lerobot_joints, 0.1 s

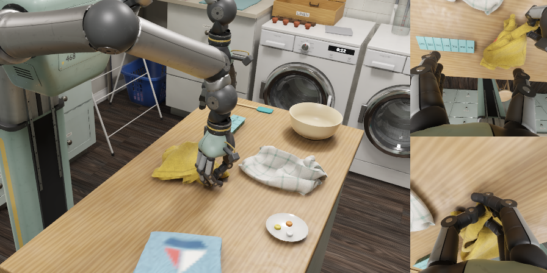R joints 108 4 -123 86 -60 20 -65, 550 -8 31, 0 0 -100, -54 -84 0, 0, tips 0 4 137, 23 -3 140, 0 17 148, -23 -3 141. L joints 132 32 -119 118 -70 29 -98, 461 151 192, 0 0 -100, 0 -100 0, 126, tips 0 76 145, 23 -74 147, 0 -74 147, -23 -74 147. Torso joints 742. Base. Camera 926 -889 708, -37 79 -50, 89 45 6
{"right_j1.pos": 108.4, "right_j2.pos": 3.8, "right_j3.pos": -123.0, "right_j4.pos": 85.8, "right_j5.pos": -59.6, "right_j6.pos": 20.2, "right_j7.pos": -65.3, "right_grip.pos": 0, "right_thumb_x.pos": 0.0, "right_thumb_y.pos": 3.7, "right_thumb_z.pos": 137.2, "right_index_x.pos": 23.0, "right_index_y.pos": -3.4, "right_index_z.pos": 139.9, "right_middle_x.pos": 0.0, "right_middle_y.pos": 16.9, "right_middle_z.pos": 147.8, "right_ring_x.pos": -23.0, "right_ring_y.pos": -2.8, "right_ring_z.pos": 140.5, "left_j1.pos": 132.5, "left_j2.pos": 31.8, "left_j3.pos": -118.7, "left_j4.pos": 117.8, "left_j5.pos": -69.5, "left_j6.pos": 29.1, "left_j7.pos": -97.8, "left_grip.pos": 100, "left_thumb_x.pos": 0.0, "left_thumb_y.pos": 75.7, "left_thumb_z.pos": 144.9, "left_index_x.pos": 23.0, "left_index_y.pos": -74.1, "left_index_z.pos": 146.5, "left_middle_x.pos": 0.0, "left_middle_y.pos": -74.1, "left_middle_z.pos": 146.5, "left_ring_x.pos": -23.0, "left_ring_y.pos": -74.1, "left_ring_z.pos": 146.5, "t1.pos": 742.2, "forward.pos": 0.0, "left.pos": 0.0, "turn_left.pos": 0.0}

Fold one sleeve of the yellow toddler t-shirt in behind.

{"right_j1.pos": 108.4, "right_j2.pos": 3.8, "right_j3.pos": -123.0, "right_j4.pos": 85.8, "right_j5.pos": -59.6, "right_j6.pos": 20.2, "right_j7.pos": -65.3, "right_grip.pos": 0, "right_thumb_x.pos": 0.0, "right_thumb_y.pos": 18.9, "right_thumb_z.pos": 127.4, "right_index_x.pos": 23.0, "right_index_y.pos": -6.0, "right_index_z.pos": 139.0, "right_middle_x.pos": 0.0, "right_middle_y.pos": -9.1, "right_middle_z.pos": 137.3, "right_ring_x.pos": -23.0, "right_ring_y.pos": -7.4, "right_ring_z.pos": 138.7, "left_j1.pos": 132.5, "left_j2.pos": 31.8, "left_j3.pos": -118.7, "left_j4.pos": 117.8, "left_j5.pos": -69.5, "left_j6.pos": 29.1, "left_j7.pos": -97.8, "left_grip.pos": 100, "left_thumb_x.pos": 0.0, "left_thumb_y.pos": 75.8, "left_thumb_z.pos": 144.9, "left_index_x.pos": 23.0, "left_index_y.pos": -74.1, "left_index_z.pos": 146.5, "left_middle_x.pos": 0.0, "left_middle_y.pos": -74.1, "left_middle_z.pos": 146.5, "left_ring_x.pos": -23.0, "left_ring_y.pos": -74.1, "left_ring_z.pos": 146.5, "t1.pos": 742.2, "forward.pos": 0.0, "left.pos": 0.1, "turn_left.pos": 0.0}
